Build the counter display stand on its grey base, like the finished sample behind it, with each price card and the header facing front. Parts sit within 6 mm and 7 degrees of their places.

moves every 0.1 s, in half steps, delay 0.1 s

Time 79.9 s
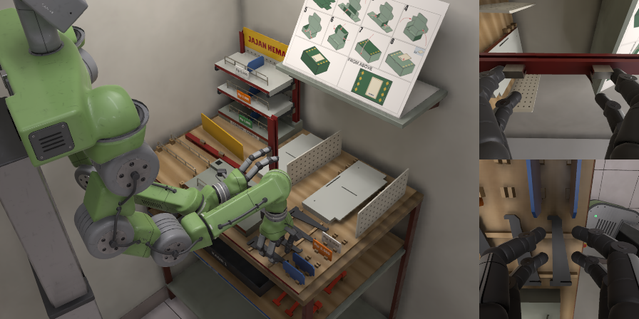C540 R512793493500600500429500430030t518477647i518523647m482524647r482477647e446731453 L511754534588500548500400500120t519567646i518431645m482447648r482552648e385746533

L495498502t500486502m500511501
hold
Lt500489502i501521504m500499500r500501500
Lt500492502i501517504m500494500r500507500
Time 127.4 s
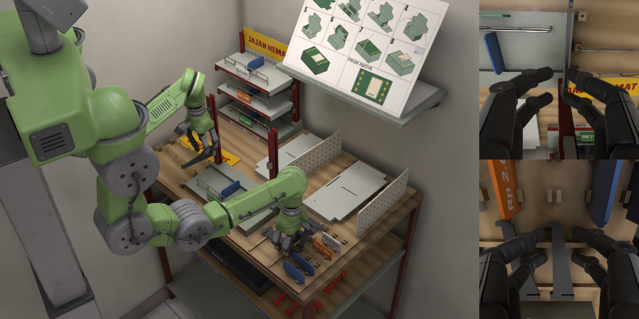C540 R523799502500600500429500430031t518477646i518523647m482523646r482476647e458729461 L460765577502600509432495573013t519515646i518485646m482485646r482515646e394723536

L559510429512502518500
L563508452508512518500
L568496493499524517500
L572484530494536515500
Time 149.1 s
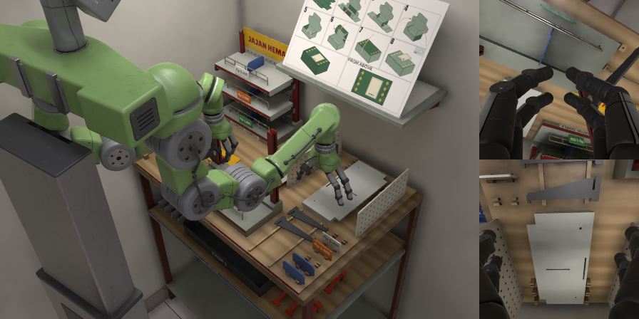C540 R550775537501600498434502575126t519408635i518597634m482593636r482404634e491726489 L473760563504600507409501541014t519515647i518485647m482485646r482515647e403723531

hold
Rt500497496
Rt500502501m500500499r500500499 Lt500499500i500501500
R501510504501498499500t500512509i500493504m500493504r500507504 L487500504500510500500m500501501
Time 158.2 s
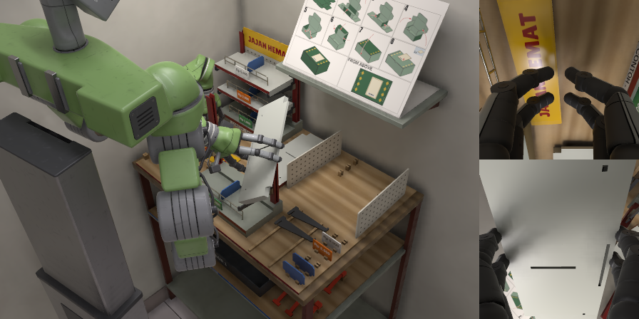C540 R499725514574566511435568535126t519426646i518571647m482571646r482426646e464725442 L460785633502600501574498567012t519514647i518486647m482486646r482515647e415710570

R444546545464454526500
R451548550465454530500
R456552553468454533500
R462552553470456535500
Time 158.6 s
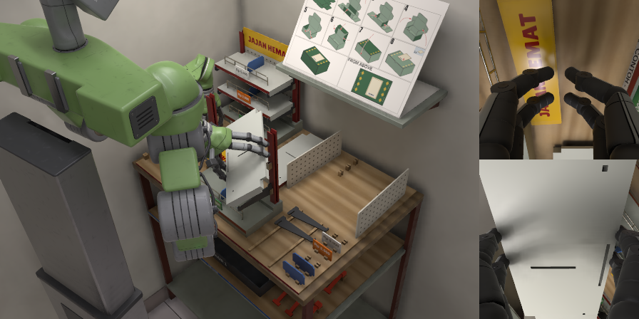C540 R490734523557581514418558500126t519426646i518571647m482571646r482426646e462724449 L460785632502600501574498567012t519514647i518486647m482486646r482515647e414711569

R466552552472456535500
R469552552475454538500
R473552553475456540500t500531506m500459505r500548506
R475556555476456542500
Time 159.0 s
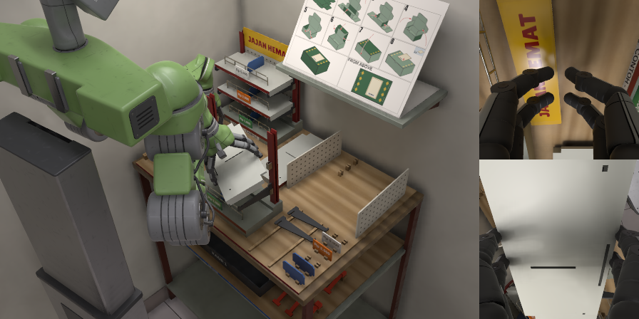C540 R483748536527596508413528460126t519426646i518571647m482571646r482426646e460723460 L460785632502600501574498567012t519514647i518486647m482486646r482515647e414711569

R478564558479456542500
R482570559481458538500
R490566551487466527500t500531505i500455504m500456504r500549505 Le503490503
R498554538495476515500
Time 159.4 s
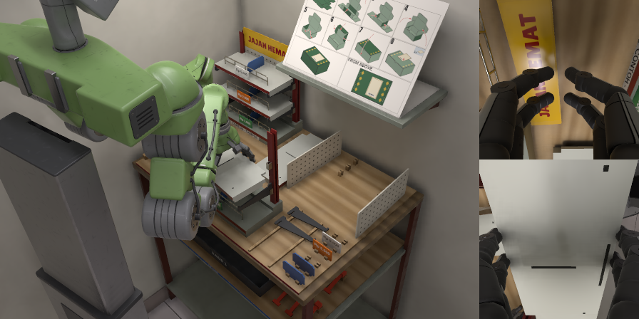C540 R479762547503600499423502436126t519427646i518571646m482571646r482427646e462724475 L460785633502600501574498567012t519514647i518486647m482486646r482515647e414710569

R500530520
R498508504503496503500
hold
Rm500457504r500548505
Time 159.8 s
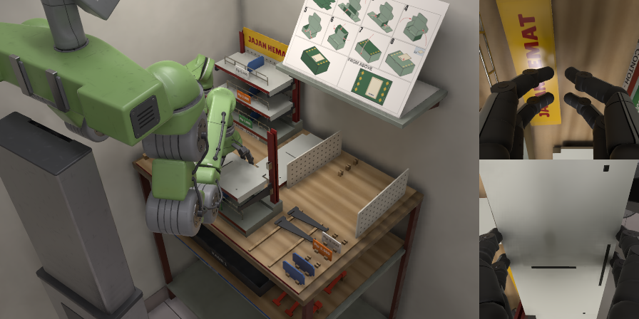C540 R479764549502600500426501433126t519427646i518571646m482571646r482427646e463727477 L460785633502600501574498567012t519514647i518486647m482486646r482515647e414710569

Re499458493
Rt500529506i500456505m500458505
R503500500
Ri500457505m500459505r500547506
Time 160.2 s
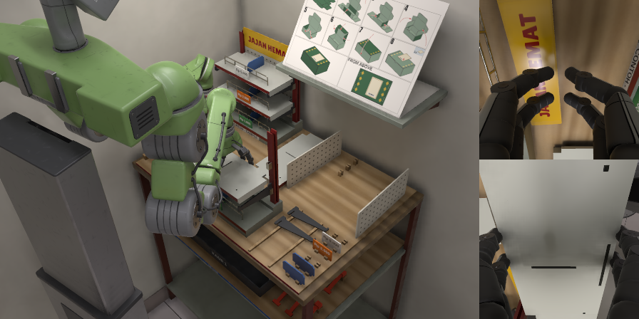C540 R480765549502600500426501433126t519426646i518571646m482571646r482427646e463727477 L460785633502600501574498567012t519514647i518486647m482486646r482515647e414710570

hold
Rt500531505i500456504m500458504r500548505
Rt500532505i500454504m500457504r500550505
R499498499
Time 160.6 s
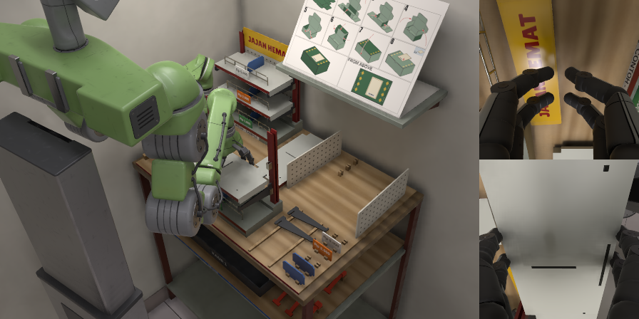C540 R480765549502600500426501433126t519427646i518572646m482572646r482427646e463727477 L460785632502600501574498567012t519514647i518486647m482486646r482515647e414710569

R500504500
R503514500
R504514499503500500500
R506506494e500500494 Le503500503
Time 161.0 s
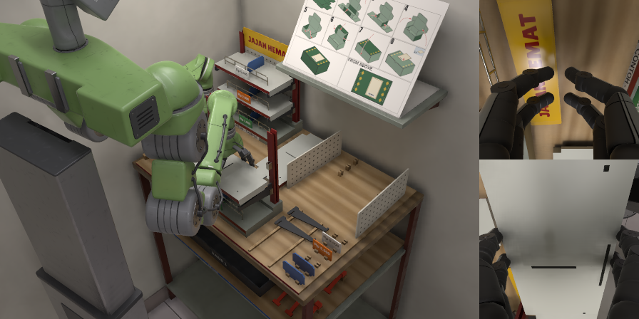C540 R480767549502600500426501433126t519427646i518572646m482572646r482427646e463729477 L460785633502600501574498567012t519514647i518486647m482486646r482515647e414710569

R506502494e502496496
R506504494503500503500e502500496
R503506500504500502500
R501502501507500499500
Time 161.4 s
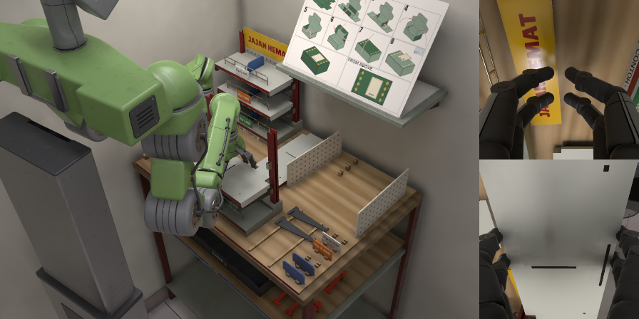C540 R481769549501600503426503433126t519427646i518572646m482572646r482427646e463729476 L460785633502600501574498567012t519514647i518486647m482486646r482515647e414710569

R499502501506500494500
R497504497506500494500
R496504496504500496500t500531505r500548505
R496504496503500497500
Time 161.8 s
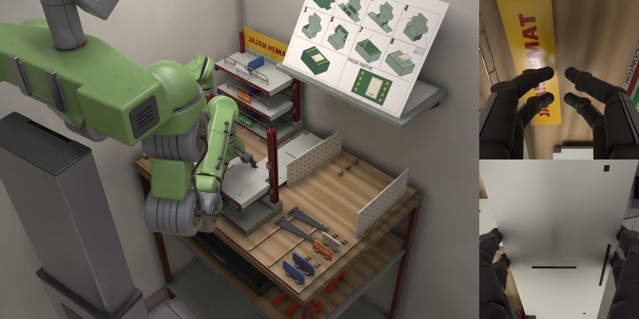C540 R481769549505600506426508433126t519427646i518572646m482572646r482427646e462731473 L460785633502600501574498567012t519514647i518486647m482486646r482515647e414710569

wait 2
Rt500529506i500457505m500460505r500546506
Rt500514504i500479505m500481505r500522506
Rt500499500i500500501m500500501r500500501
Ri500501500m500501500r500499500
Rt500499500i500501500m500501500r500499500
Rt500499500i500501500m500501500r500499499
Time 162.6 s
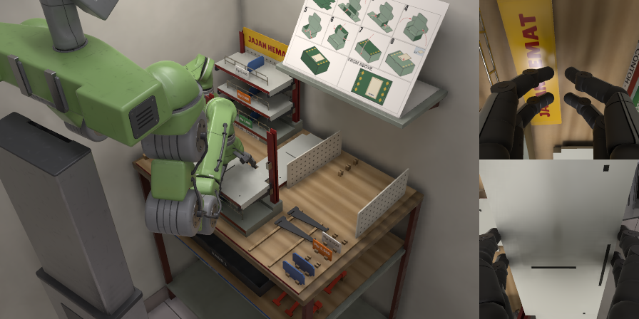C540 R481770549505600506426508433126t519424645i518575646m482574646r482424646e462732473 L460785632502600501574498567012t519514647i518486647m482486646r482515647e414710570

Rt500498499i500502499m500502499r500498498
Rt500494496i500507496m500508496r500493495
R500496497t500495497i500506497m500506497
R500480497t500497498r500497498
R499464499
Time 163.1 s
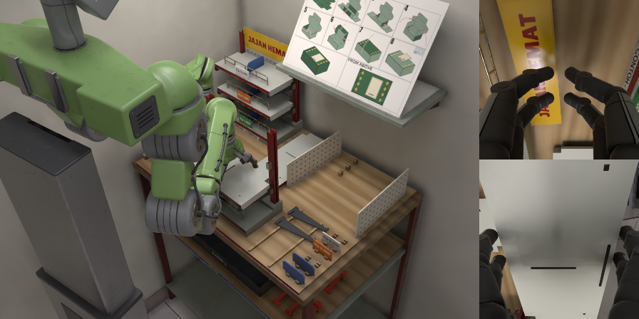C540 R481768549505600506426508433126t519418642i518581643m482581643r482418641e462731473 L460785633502600501574498567012t519514647i518486647m482486646r482515647e414710569

R499458499r500501501
R499460499r500501501
R500474497
hold
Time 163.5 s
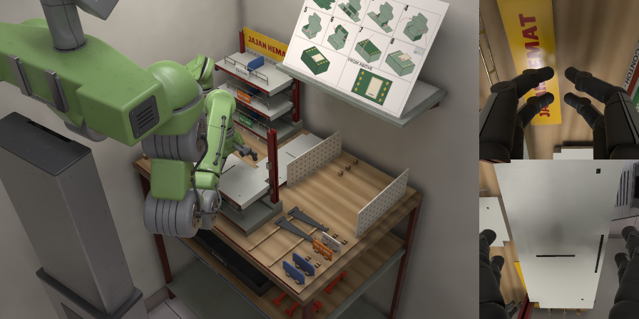C540 R481761549505600507426508433126t519418642i518581643m482581643r482418642e463727475 L460785632502600501574498567012t519514647i518486647m482486646r482515647e414710569

hold
hold
R508490514496492496500t500506503i500493504m500494503r500505503 L500482497
R521482530492484491500t500511504i500487504m500489504r500511504 L499466496
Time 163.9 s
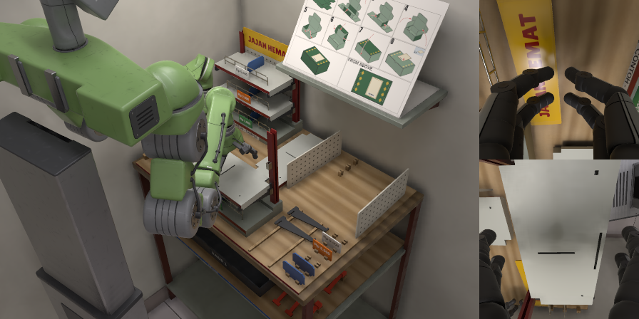C540 R483760551507600505428508431126t519421644i518579644m482579644r482421644e463726476 L460782632502600501574498567012t519514647i518486647m482486646r482515647e414710569

R534474547489480491500t500511504i500486504m500488504r500512504 L499460499501502501500
R546470553489480491500t500508502i500489501m500491502r500510502 L497466497
R558468558492486494500i500490500m500489501r500510501 L499478499
R567470555494492500500t500503500i500489500m500488500r500512500 L500492497
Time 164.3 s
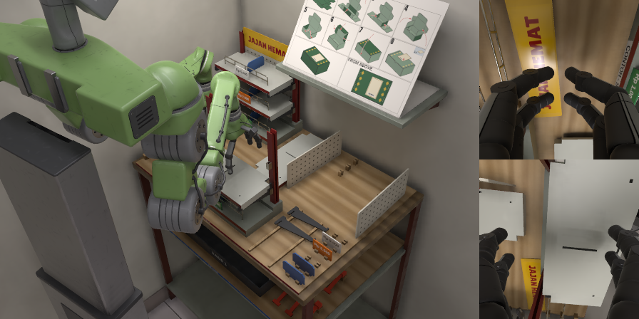C540 R491755560511599498437506423117t519431647i518564647m482567647r482433647e467718490 L460777632501600502575498566012t519514647i518486647m482486646r482515647e414708569

R577476546498500507500t500504500i500488500m500489500r500511500
R586482534501506510500t500509500i500488500m500489500r500511500
R592490518503510514500t500510500i500489500m500489500r500511500
R595498504503512514500t500510500i500488500m500489500r500512500e559472527 Le503500503
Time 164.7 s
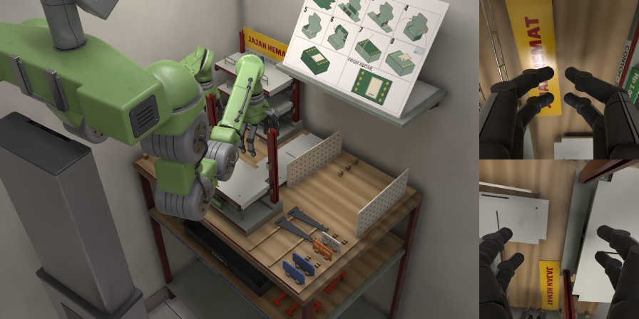C540 R511752569502600497434499425091t519442647i518549647m482551647r482449647e477711502 L460777632501600501575498566012t519514647i518486647m482486646r482515647e414708568

R591510482503510514500t500509500i500488500m500489500r500511500
R584518466504506513500t500509500i500488500m500489500r500512500
R576532452504502510500t500509500i500488500m500488500r500512500
R566538445504500507500t500510500i500488500m500488500r500512500
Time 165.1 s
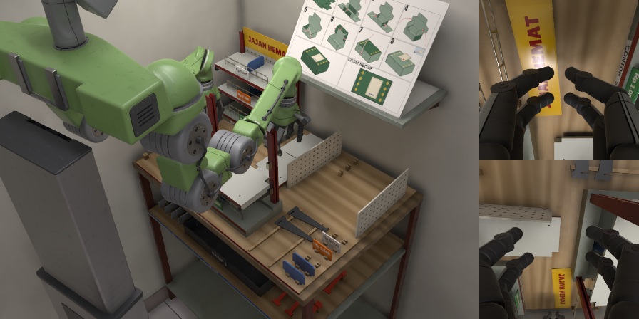C540 R528757562493600498432494427066t519453647i518535647m482538647r482463647e487710502 L460777632501600501575498566012t519514647i518486647m482486646r482515647e414709568

R556546440504496504500t500510500i500488500m500488500r500512500
R551550437503494500500t500509500i500488500m500488500r500512500
R547554436502492496500t500512500i500488500m500487500r500513500
R542554437502490493500t500512500i500488500m500487500r500513500
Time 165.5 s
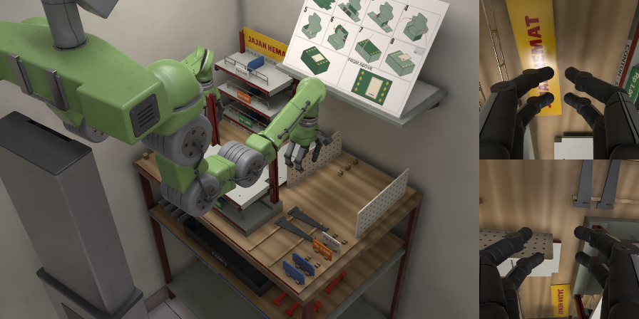C540 R539767549493600500435495424039t519466647i518521647m482523647r482477647e490715495 L460777632501600501575499566012t519514647i518486647m482486646r482515647e414708568

R540556437502488490500t500512500i500494500m500489500r500507500
R535552441500488489500t500513500i500495500m500494500r500506500
R528544451499488490500t500513500m500496500r500504500
R519530462499490493500t500503499i500494498m500494498r500506498
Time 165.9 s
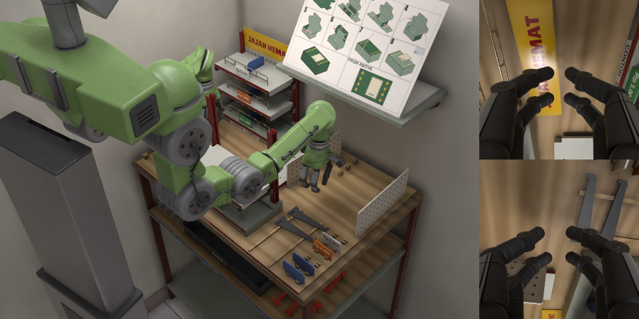C540 R546778538499600500442499419017t519482647i518515647m482515647r482485647e488722488 L460777632501600501575498566012t519514647i518486647m482486646r482515647e414708568

R510516479t500510496i500483493m500483493r500518493
Rt500504500i500501500m500501500r500501500
Rt500508498i500493497m500493497r500508497
Rt500497502i500509503m500507503r500493503
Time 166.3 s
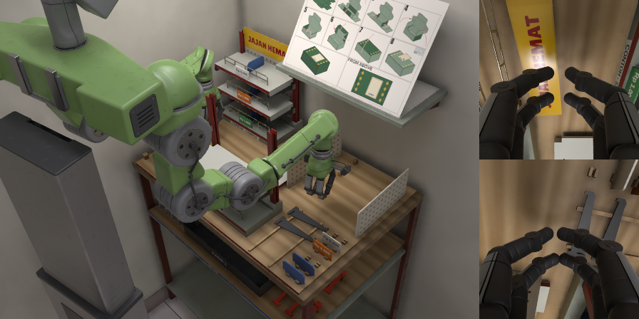C540 R547779537500600499443499418005t519487645i518508644m482509645r482492645e488723487 L460777632501600501575499566012t519514647i518486647m482486646r482515647e414708569

Rt500499501i500506502m500505502
hold
R497498497
R497496497
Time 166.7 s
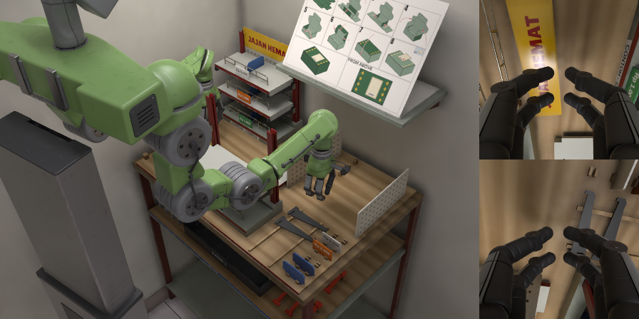C540 R547779537500600499443499418012t519486646i518514646m482513647r482487647e488723487 L460777632501600501575499566012t519514647i518486647m482486646r482515647e414708569

Rm500501500r500499500
hold
hold
B496501500
B485503500
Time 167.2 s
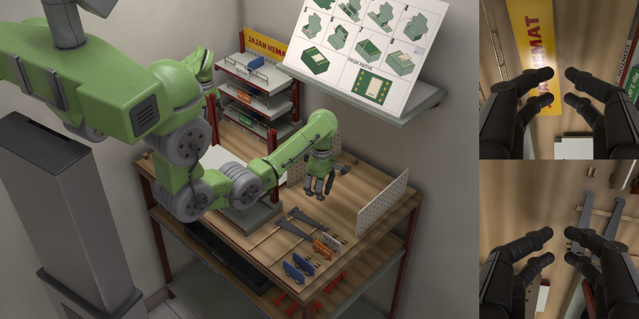C540 R546779536499600499443499418012t519486646i518514646m482514647r482486647e488723487 L459777632501600501575499566012t519514647i518486647m482486646r482515647e414708568

B470506500
R490494493501500499500 B456509501
B446511501
B441512501
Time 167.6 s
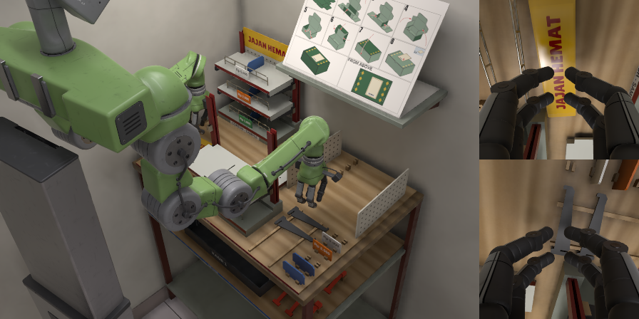C540 R534779526500600500443499418012t519486646i518514646m482514647r482486647e475723475 L448777621501600501575499567012t519514647i518486647m482486646r482515647e401709556

B443512501
B451510501
B464508501
B479504500
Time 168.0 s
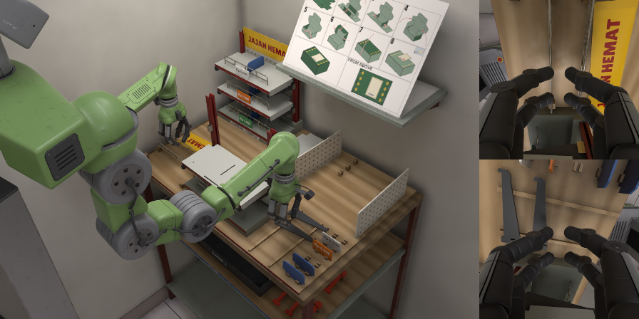C540 R516778510500600500443500418012t519486646i518514646m482514647r482486647e460723462 L429776605501600502574498567012t519514647i518486647m482486646r482515647e386708543

hold
hold
hold
hold
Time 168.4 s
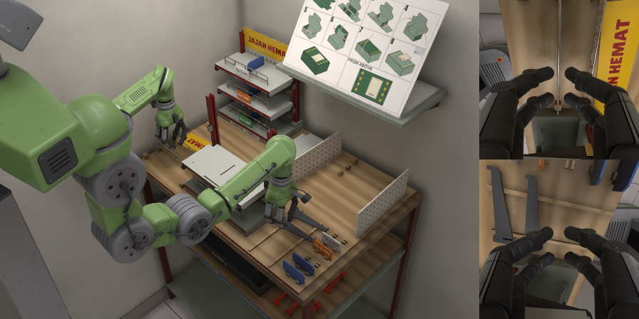C540 R518780511499600499443499418012t519486646i518514646m482514647r482486647e459723461 L431778606501600501574499567012t519514647i518486647m482486646r482515647e385708542

hold
hold
hold
hold
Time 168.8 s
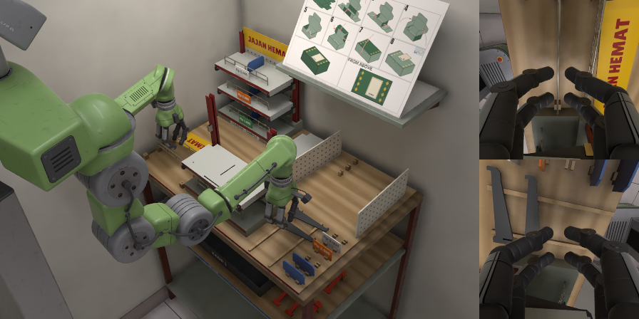C540 R516779510500600500443500418012t519486646i518514646m482514647r482486647e458723460 L429777605501600501574498567012t519514647i518486647m482486646r482515647e384709541

hold
hold
R523502486500504500500 L499514501
R549502470500510500500 L496526498
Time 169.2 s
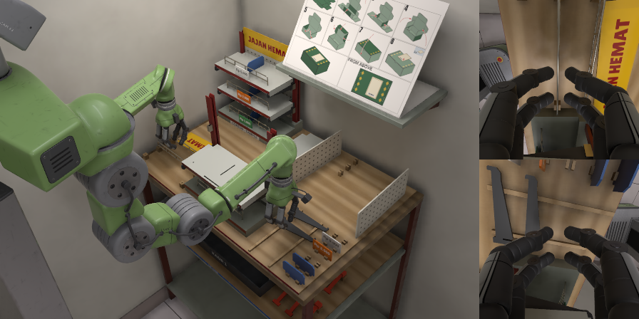C540 R519779510500600499443499418012t519486646i518514646m482514647r482486647e459723460 L430778606501600501574499567012t519514647i518486647m482486646r482515647e384709542

R576506455500520500500 L496536498
R595510449501526499500 L499538499500498497500
R599514447501526499500 L499528499
R587516456501520499500
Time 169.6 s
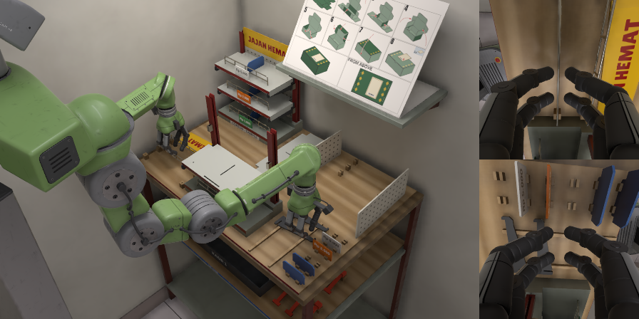C540 R539782499499600500429500430012t519486646i518514646m482514647r482486647e471720460 L430786606502600501574498567012t519514647i518486647m482486646r482515647e385711543

R556528469501512499500
R526538484500506497500
R504528493
hold
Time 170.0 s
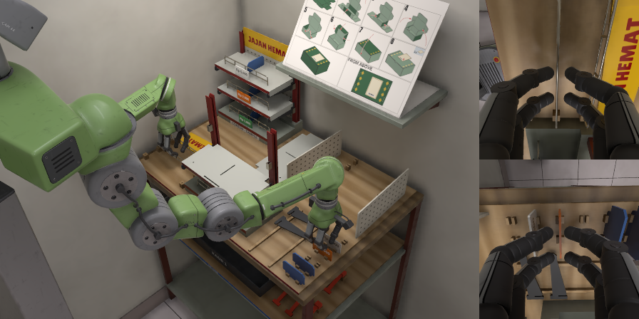C540 R545788496500600500426500433012t519486646i518514646m482514647r482486647e476720460 L430785606502600501574498567012t519514647i518486647m482486646r482515647e384711542

hold
hold
R497518500e503514503 Le503506503
R496532498
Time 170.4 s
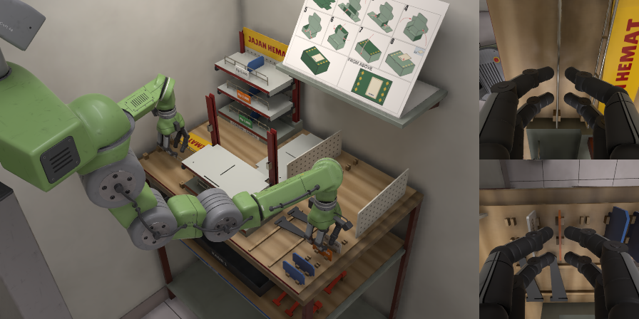C540 R545791496500600500426500433012t519486646i518514646m482514647r482486647e476721460 L430786606502600501574498567012t519514647i518486647m482486646r482515647e384712542

R494526497
hold
hold
hold
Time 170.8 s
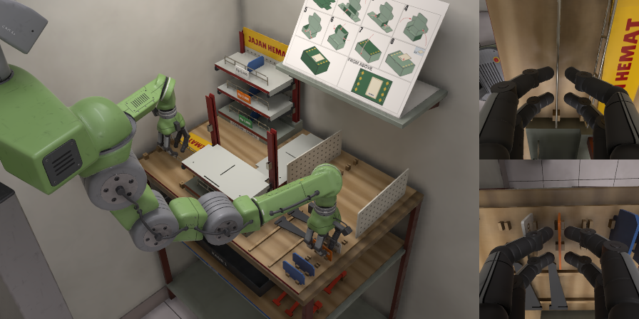C540 R545793496500600500426500432012t519486646i518514646m482514647r482486647e476723460 L430785606502600501574498567012t519514647i518486647m482486646r482515647e384712542

R497498500
Rt500502500i500498500m500497500r500503500
Rt500505500i500496500m500495500r500505500
Ri500495500m500495500r500505500
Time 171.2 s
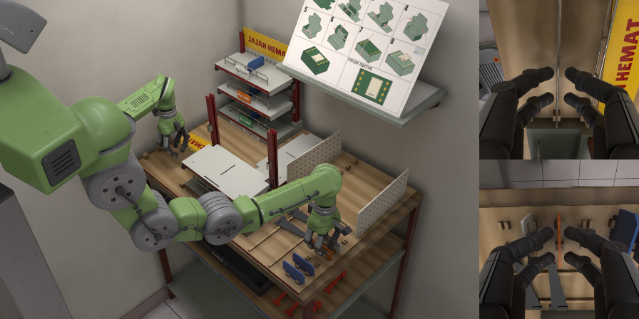C540 R545793496500600500426500433009t519488646i518513646m482512647r482488647e476723460 L430785606502600501574498567012t519514647i518486647m482486646r482515647e384712542

Rt500505500i500495500m500495500r500506500
Rt500505500i500495500m500495500r500506500
Rt500505500i500495500m500495500r500505500
Rt500504498i500493497m500493497r500507497
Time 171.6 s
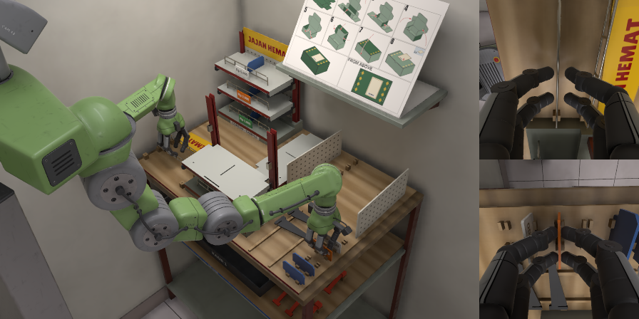C540 R545793496500600500426500433000t519493647i518509647m482508648r482492648e476723460 L430785606502600501574498567012t519514647i518486647m482486646r482515647e384712542

Rt500513493i500479489m500478488r500521488
Rt500522486i500467478m500467477r500533477
Rt500525484i500465475m500464474r500536474
R499496499t500524485i500466476m500465475r500535475
R499480499
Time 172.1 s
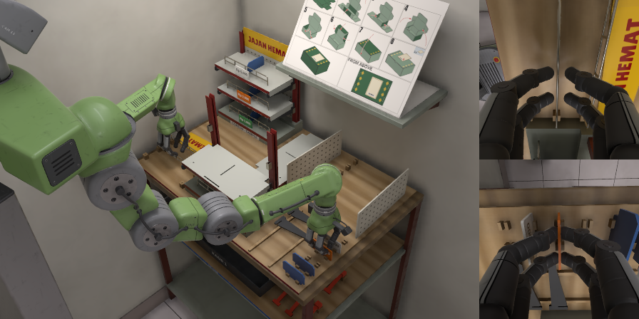C540 R545793496500600500426500433000t519494646i518507646m482506646r482494646e476723460 L430785606502600501574498567012t519514647i518486647m482486646r482515647e384712542

R496466498r500534476
R496472498
hold
hold
